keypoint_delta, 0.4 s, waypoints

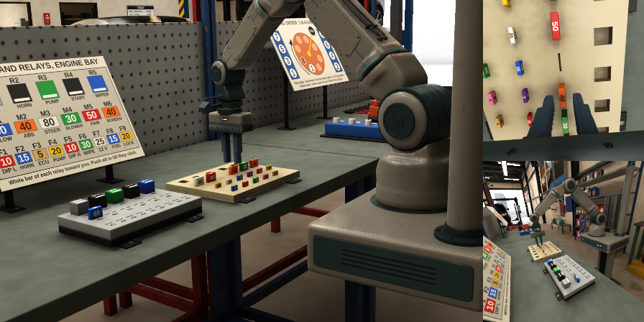R -36 333 1528, 1 100 0, -79 1 61, 24. Base. Camera 1247, -1 22 98, 100 4 0

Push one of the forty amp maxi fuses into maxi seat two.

R499523499 B500500500
